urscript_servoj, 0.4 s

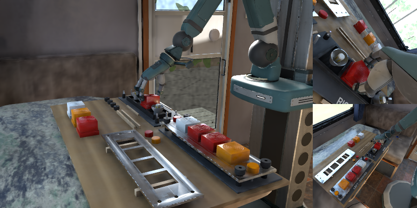R joints 11 12 133 -6 -14, 518 -84 387, 5 -16 -99, 100 0 5, 51, tips 15 14 124, 23 79 125, 6 79 126. Torso joints 488. Base. Camera 941 862 681, -41 -86 -30, -90 43 0
servoj([0.1952, 0.2152, 2.3221, -0.1074, -0.2487])
rq_move(121)
set_thumb([0.015, 0.014, 0.124])
set_index([0.023, 0.079, 0.125])
set_middle([0.006, 0.079, 0.126])
set_torso([0.488])
set_base([0.000, 0.000, 0.0000])

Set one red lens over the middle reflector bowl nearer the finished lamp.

servoj([0.1881, 0.2434, 2.2864, -0.0548, -0.2447])
rq_move(160)
set_thumb([0.015, 0.019, 0.123])
set_index([0.023, 0.077, 0.125])
set_middle([0.006, 0.077, 0.125])
set_base([0.000, 0.000, -0.0001])
